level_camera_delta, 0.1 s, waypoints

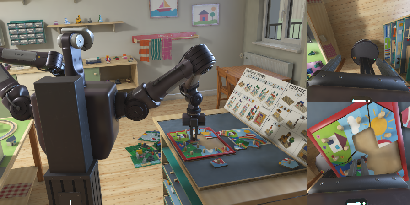R 172 624 1283, 0 100 0, 99 0 -10, 11. L -436 463 1289, 0 100 0, 100 0 -5, 110. Base. Camera 667, -1 32 95, 100 4 0

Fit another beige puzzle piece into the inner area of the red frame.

R500503500500499500489 L500500500500500500500 B500500500
